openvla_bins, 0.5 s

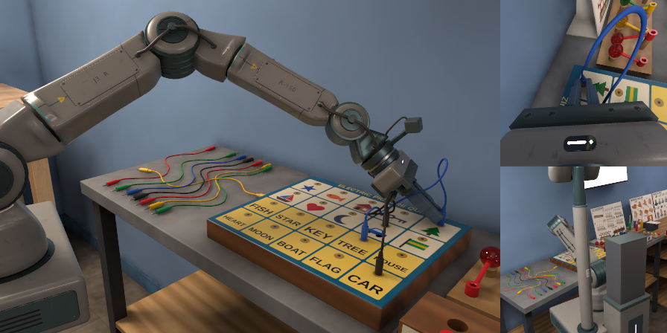R 330 84 768, 69 72 -9, -44 31 -84, 10. Base. Camera 1222, 0 -94 -34

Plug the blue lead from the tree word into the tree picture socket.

126 125 128 128 128 128 57 128 128 128
